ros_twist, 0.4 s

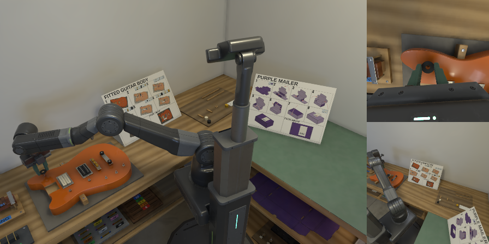R 337 704 953, 8 4 -100, 43 -90 0, 29. Base. Camera -783 451 1869, 75 -31 -59, -40 -91 -4

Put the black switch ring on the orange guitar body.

twist: {linear: {x: -0.003, y: -0.004, z: -0.022}, angular: {x: 0.00, y: 0.00, z: 0.00}}
gripper: {position: 0.000}
cmd_vel: {linear: {x: 0.000, y: 0.000}, angular: {z: 0.000}}
